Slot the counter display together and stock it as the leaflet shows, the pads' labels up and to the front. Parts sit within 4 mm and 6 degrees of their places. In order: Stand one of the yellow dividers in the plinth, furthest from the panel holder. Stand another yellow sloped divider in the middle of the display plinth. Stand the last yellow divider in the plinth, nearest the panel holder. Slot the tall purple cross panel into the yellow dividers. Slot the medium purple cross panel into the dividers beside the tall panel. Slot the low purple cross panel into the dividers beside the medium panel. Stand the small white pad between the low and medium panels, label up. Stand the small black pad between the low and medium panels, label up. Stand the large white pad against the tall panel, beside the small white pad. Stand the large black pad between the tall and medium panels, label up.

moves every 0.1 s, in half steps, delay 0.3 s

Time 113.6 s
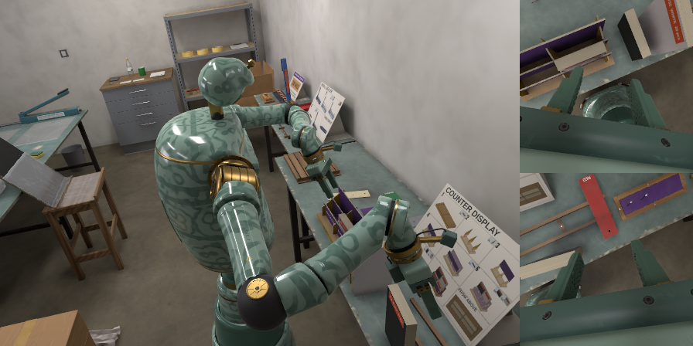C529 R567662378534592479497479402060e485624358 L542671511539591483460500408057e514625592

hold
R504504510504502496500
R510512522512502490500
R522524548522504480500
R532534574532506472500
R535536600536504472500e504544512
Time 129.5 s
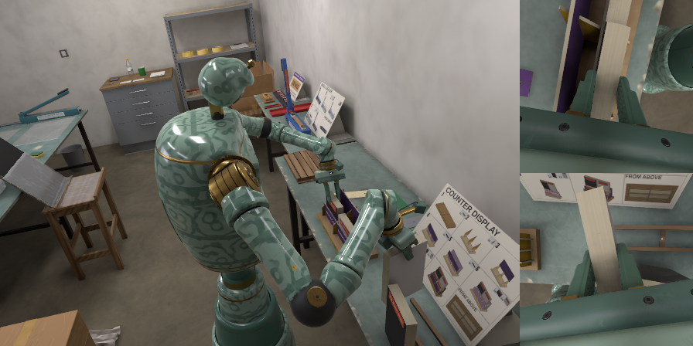C529 R576681437539591517540500408026e507648376 L549710553508591459402500482026e484645613

L500508500
L500510500
L498510500
L498510500
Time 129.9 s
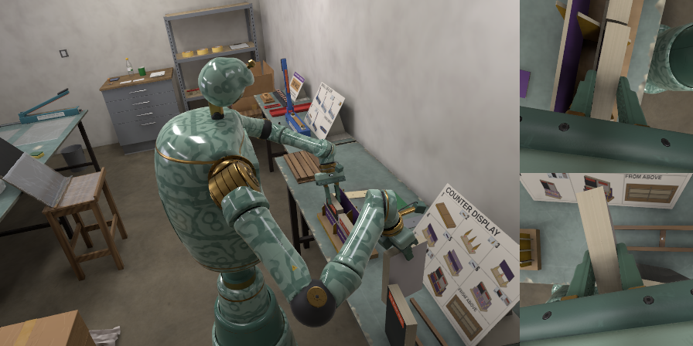C529 R576681437539591517540500408026e507648376 L549712553508591459402500482026e484646612

L498510500
L498510500
hold
hold
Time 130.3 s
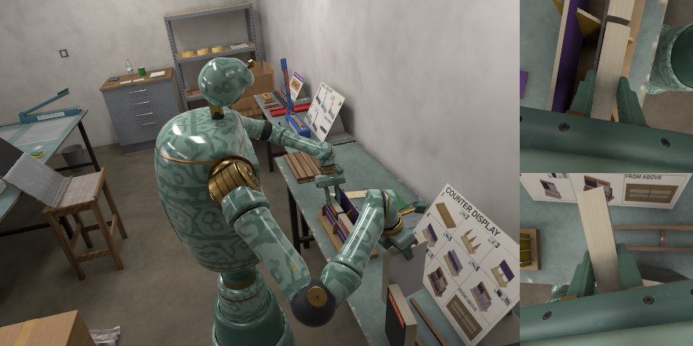C529 R576681437539591517540500408026e507648376 L549715553508591459402500482026e484648612

hold
L500498502
hold
R498496500
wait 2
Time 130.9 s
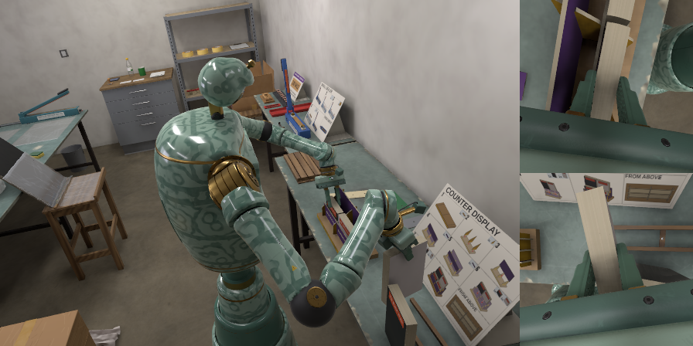C529 R576681437539591517540500408026e507648376 L549715552508591459402500482026e484648611

R496488510496496498500 L498500500500500500514
R494476526492488498500 L498498500
R490456550486478498500 L498490500
R486442572480468496500 L498474504
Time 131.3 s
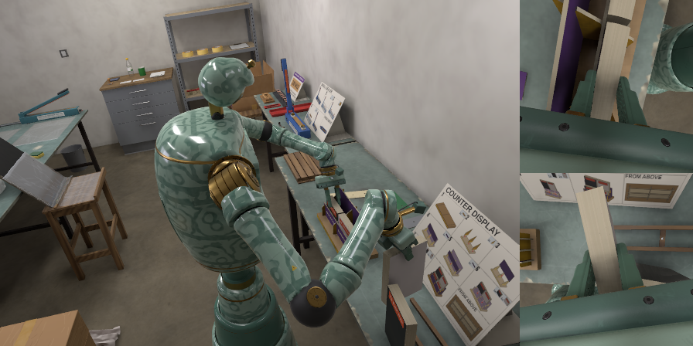C529 R576681437539591517540500408026e507648376 L549715552508591459402500482028e484648611

R481432592478458494500 L496444512506500498500
R479432604478452492500 L492424522512500494500
R477436612480446492500e577480584 L484434550528500484500
R477444618484444492500 L476458578542498476500
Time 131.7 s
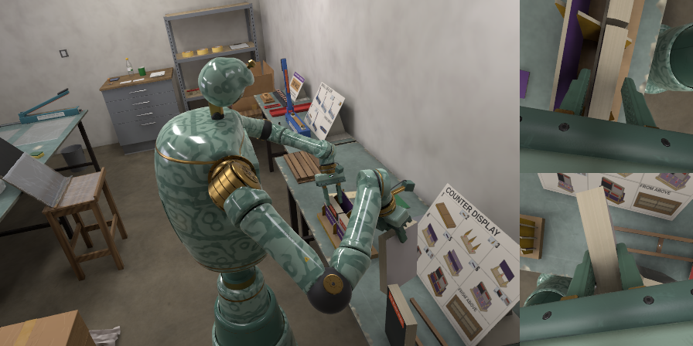C529 R574672448538592512556488418026e516646382 L548711553508591459402500482040e484647612

R475458624490442494500 L471474596550498472500
R475470622496442498500e541500592 L469478602550500474500
R473482618504440504500e525518590 L463478612548502478500
R473492610512442510500e509534584 L459476620542504484500
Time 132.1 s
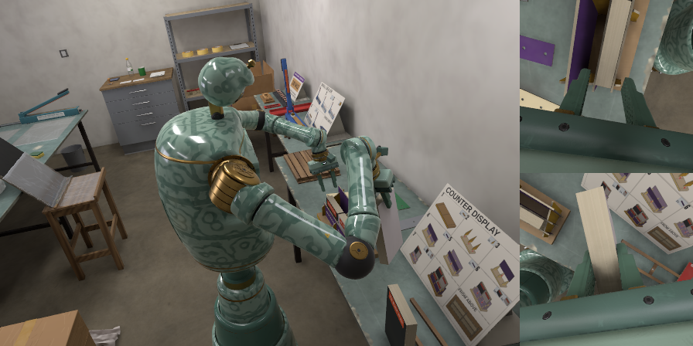C529 R569659475537592515584474452026e535641403 L544699568523596486403520483040e476636621

R473506598518448516500e496546574 L455476620532504494500
R475512590524452522500 L453474620526506502500
R478514578524458524500 L455474618520506506500
R480514566522462522500 L455476620516506508500
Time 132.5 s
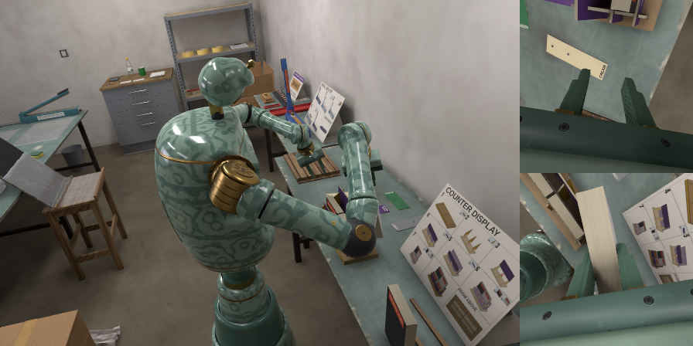C529 R564657496523592531597481485026e538644417 L537695589534593511406535493040e466630626

R484510546516474516500 L455476620516506508500
R490506528512484510500 L455478618514506508500
R496502512 L459480610514506508500
R498500502502498502500 L465482596512504508500
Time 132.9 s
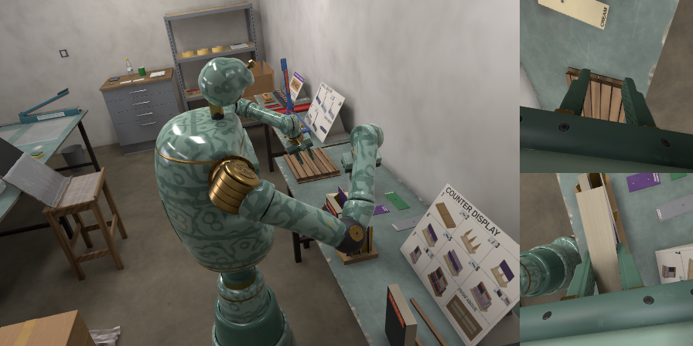C529 R560661512496588548599497513026e536652430 L528689614530593523405531501040e450620631

L476486570508504506500
L484490544506502504500
L492496520
R498496498502500500500 L496498506
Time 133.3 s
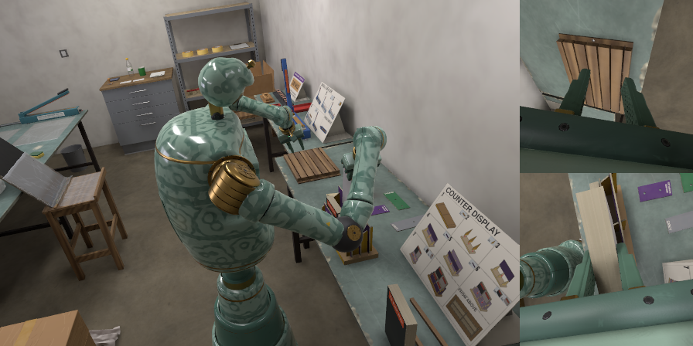C529 R559662515491586550598500518026e535654434 L519685637526592530403524508040e438611630

hold
hold
hold
hold
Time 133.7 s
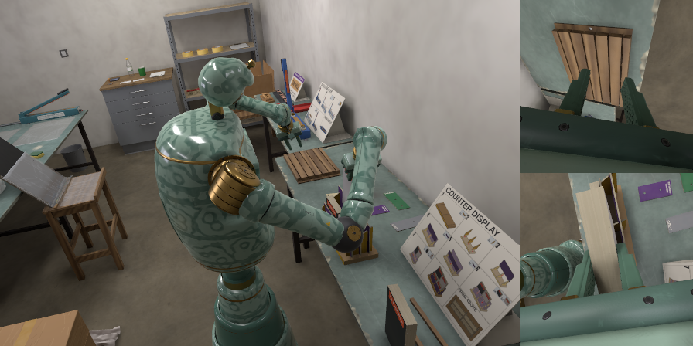C529 R559662515491586551598500518026e535654433 L518685640525592531403524508040e437610630

hold
L500498498
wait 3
R500498500 L498500498
R502502502
R504506502500500500500
R504508502e494508512
R504508502
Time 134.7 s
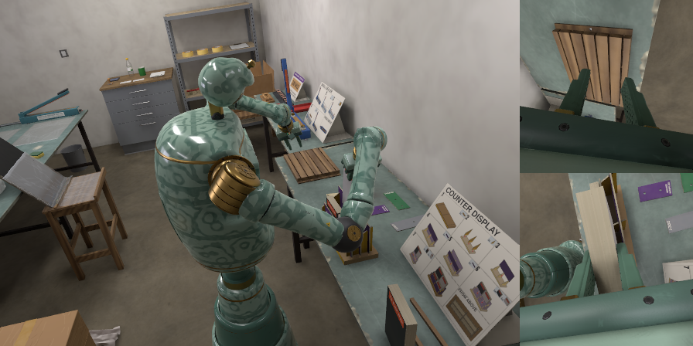C529 R559662515491586551598500518026e534654434 L518685639525592531403524508040e437610630

R504508504500500500500
R504506504
R502506502
R502508502500500500500
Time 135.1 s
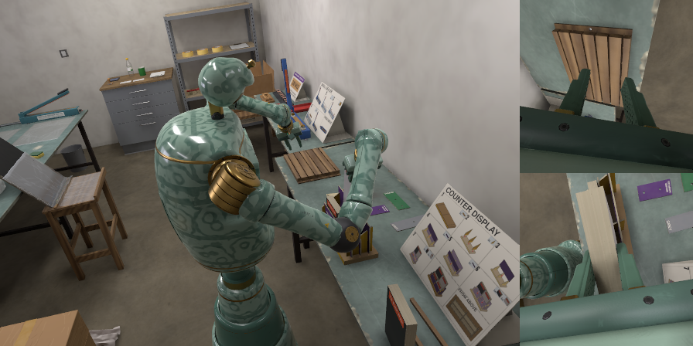C529 R560664516491586550598500518026e533656436 L518685639525592531403524508040e437610630

R504508502498500500500
R504508502
R504506502
R504506502
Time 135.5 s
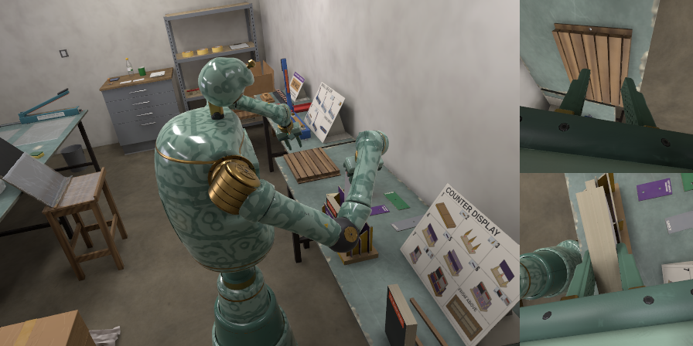C529 R561667516491586549598500518026e533657437 L518685639525592531403524508040e437610630

R504506502
R502508502
R502508500
R500508500
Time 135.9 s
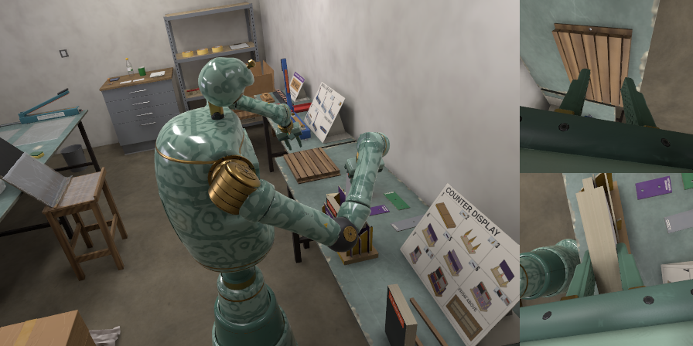C529 R562669517491587549598500518026e532657438 L518685639525592531403524508040e437610630

R500506498
R500506498
R500506494
R500504490
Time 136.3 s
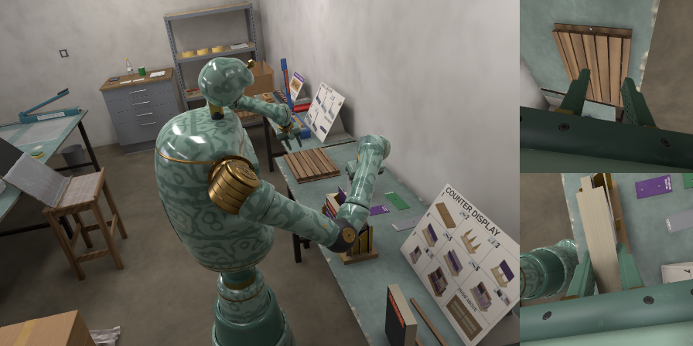C529 R563671517491587549598500518026e532658438 L518685639525592531403524508040e437610630

R500500488500500500500
R500498496498500500500
R500500504494500498500
R498502510494500498500
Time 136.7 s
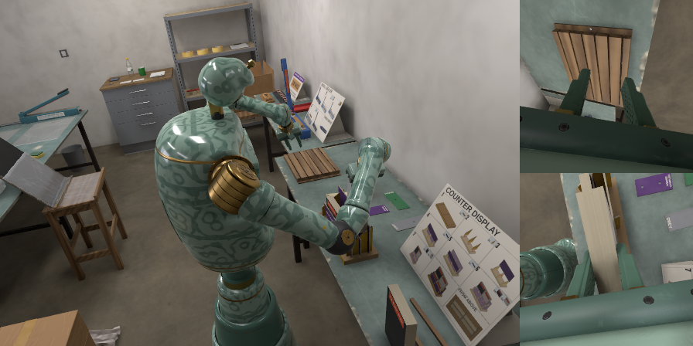C529 R563673516491587549598500518026e531659437 L518685639525592531403524508040e437610630

R498502510494500498500
R498500510494500500500
R500500508496500500500
R502502506
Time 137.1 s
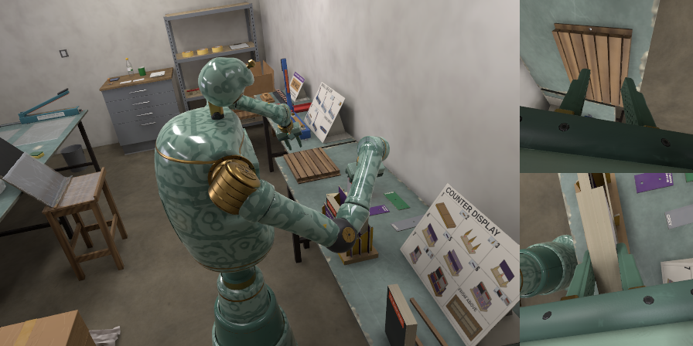C529 R563674517492589545598500518026e532658439 L518685639525592531403524508040e437610630

R502506502
R500506502
R500506502
R500506502
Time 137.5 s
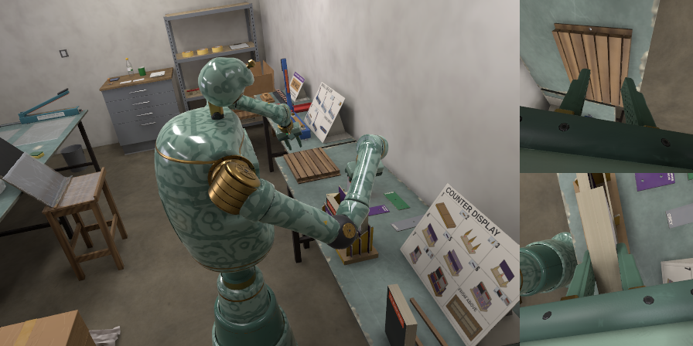C529 R563674519491590543598500518026e532657440 L518685639525592531403524508040e437610630

R500508500
R500508500
R500508502498500498500e492508510
R498506504496500496500e494504512
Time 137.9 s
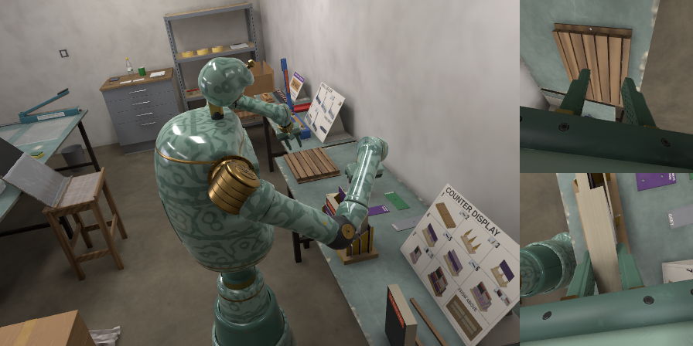C529 R563677519491590543598501518026e531658441 L518685639525592531403524508040e437610630

R498506506496500496500
R498506506496502498500
hold
R498498500500500498500
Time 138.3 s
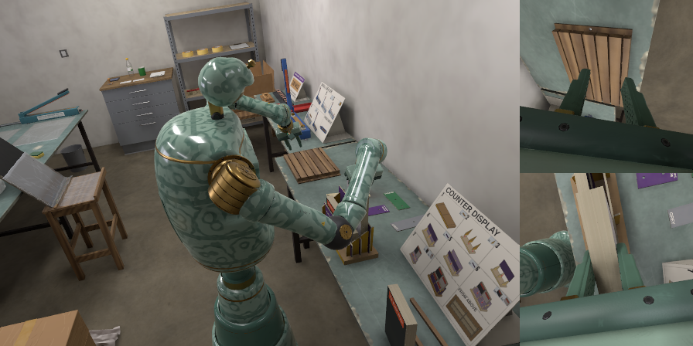C529 R563679520492591541598500519026e530659442 L518685639525592531403524508040e437610630

hold
hold
R500506500500500498506
R500516500
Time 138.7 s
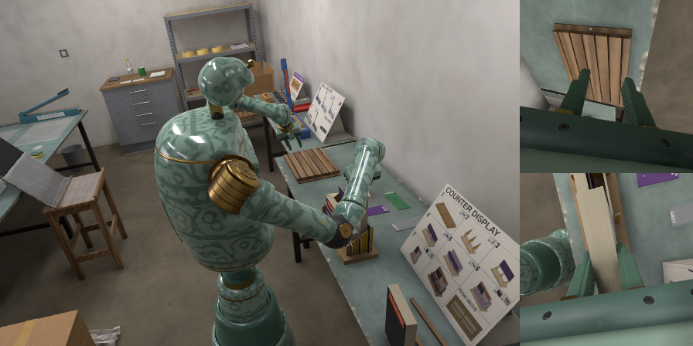C529 R562680521493591540598500518026e530659443 L518685639525592531403524508040e437610630

R500532500
R500542498
R498550498
R498546498
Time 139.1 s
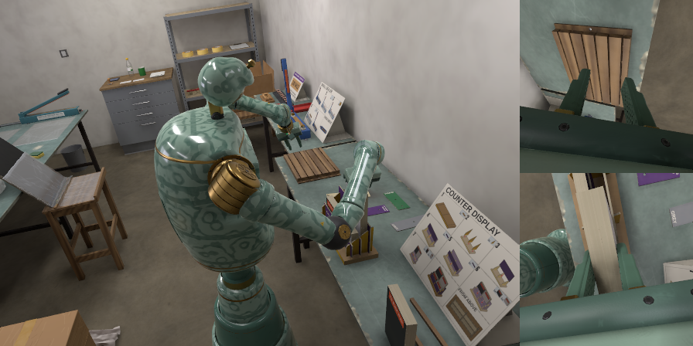C529 R562682521493591540598500519026e529660443 L518685639525592531403524508040e437610630

R500538498
R500528498
R500520498
R500512500
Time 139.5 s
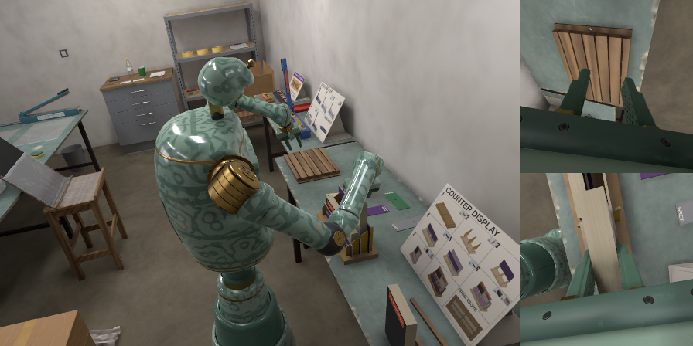C529 R562693521493591540598499519026e525664443 L518685639525592531403524508040e437610630

R500506500
R500502500500502500500
hold
hold
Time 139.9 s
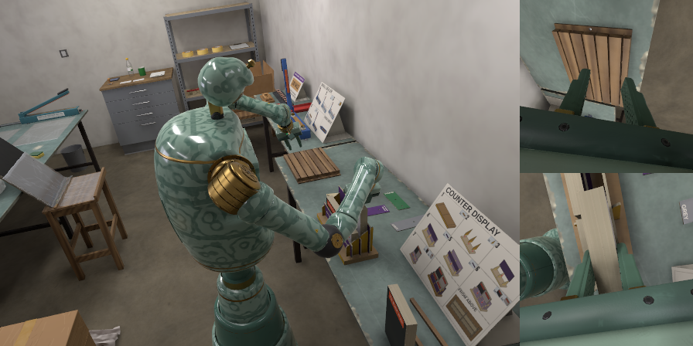C529 R562696521493591540598499519026e524666443 L518685639525592531403524508040e437610630

R500498500
hold
hold
L500498500
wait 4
R500496500500500498518
R500500500500500500500
hold
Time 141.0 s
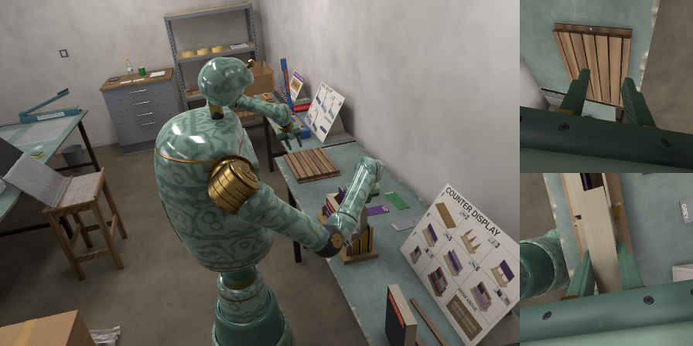C529 R562696521493591540598500518026e524666443 L518685639525592531403524508040e437610630

hold
hold
R498492498
R498480498
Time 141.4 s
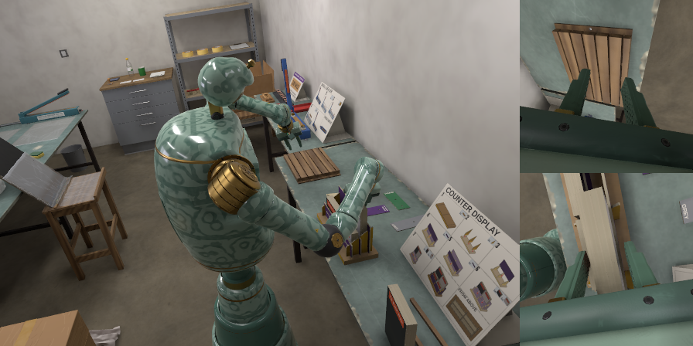C529 R562697521493591540598500518044e524666443 L518685639525592531403524508040e437610630

R500458490498500496500
R504432476496502492505
R512434442490506482500
R523458402484510470504e508494426
R527482376478512462500e493504408
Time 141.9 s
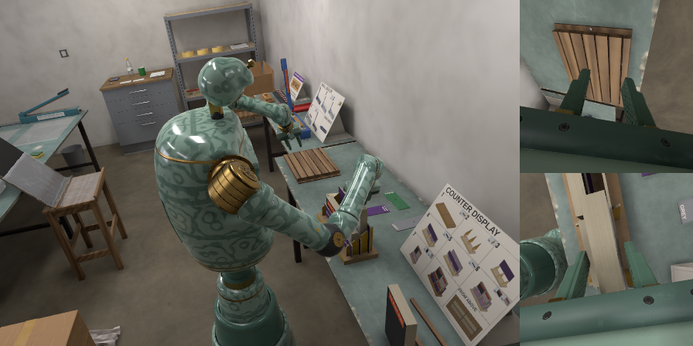C529 R562691519495592539598498518044e527663441 L518685639525592531403524508040e437610630

R527492366478512462500e485506402
R525496366478510468500e479502402
R521500366480510474500e473500404
R517500366482510480500e467494404
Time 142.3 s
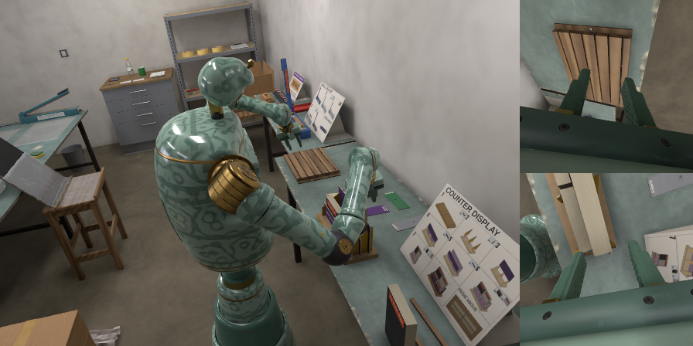C529 R566683502514594530597481513053e527663428 L518685639525592531403524508040e437610630

R511502366484508488503e463488404
R507504366486508494500e459480404
R503506366488506498500e453476406
R501506368492504502500e449470408
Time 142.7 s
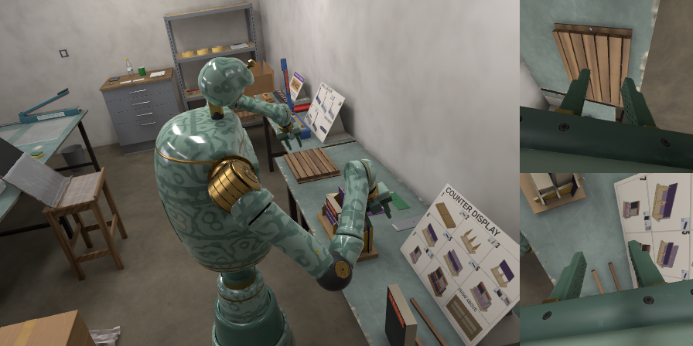C529 R571682475535592516593464510053e522663408 L518685639525592531403524508040e437610630

R499506372498504508500e443464412
R495508376506502514500e439458416
R491508376514500520500e436452422
R487510378522498526500e438452432
